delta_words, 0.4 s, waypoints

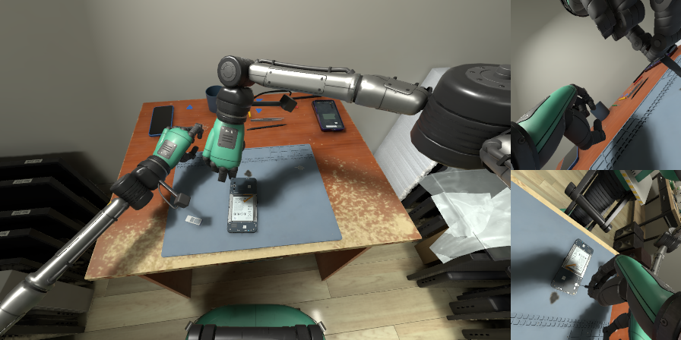R -61 409 309, -16 96 23, -16 21 -97, 0, tips 16 37 125, 21 49 123, 4 52 123, -9 33 67, -19 34 62. L -160 432 426, 24 63 74, -37 76 -53, 11, tips 17 -29 106, 18 -65 108, 7 -44 74, -10 -40 66, -21 -39 60. Base. Head 0 44. Camera 1257, 0 80 60, 100 0 0

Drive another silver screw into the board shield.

R down 3 away 1 cw 6t499504499i500499499m500498499r500499501l501500500 L right 0 open 1t500501500i500500500m500500500r500500500l500500500 B500500500 E500500
